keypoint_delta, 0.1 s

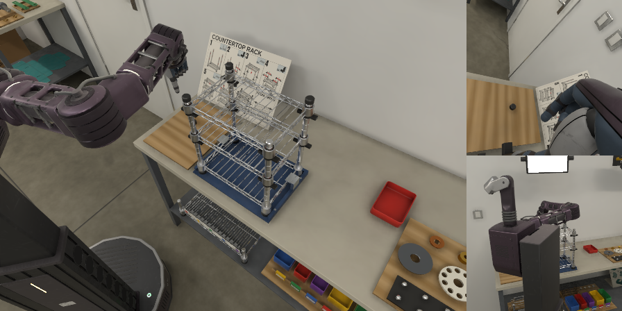R -199 521 718, 3 100 -3, -22 3 97, 25, tips 12 14 104, 12 66 106, 5 36 62, -8 34 56, -18 33 50. Base. Camera 934, -5 76 64, 100 6 0

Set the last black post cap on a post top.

R474525527493502500504499511t500500500i500500500m500500500r500500500l499500499 B500500500
